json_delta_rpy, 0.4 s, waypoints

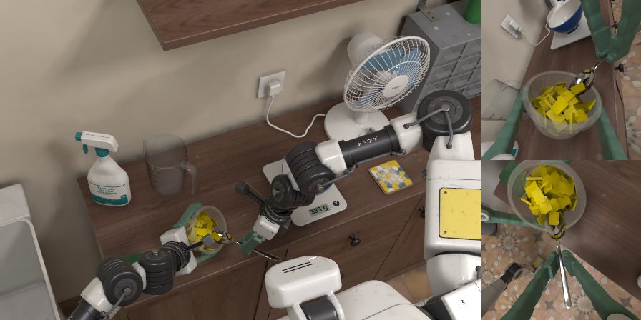R 512 -121 109, 12 30 -95, 69 -71 -14, 6. L 595 -39 102, 52 -65 -56, -76 -4 -65, 107. Camera -59 254 1349, 52 -30 -80, -42 -91 7

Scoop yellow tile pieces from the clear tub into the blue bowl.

{"right": {"position": {"x": 1.3, "y": -1.7, "z": -11.5}, "rotation": {"roll": 7.1, "pitch": -7.3, "yaw": -0.4}, "grip": 0.00}, "left": {"position": {"x": -2.1, "y": -1.6, "z": 2.6}, "rotation": {"roll": 1.9, "pitch": -2.0, "yaw": 0.0}, "grip": 0.83}}
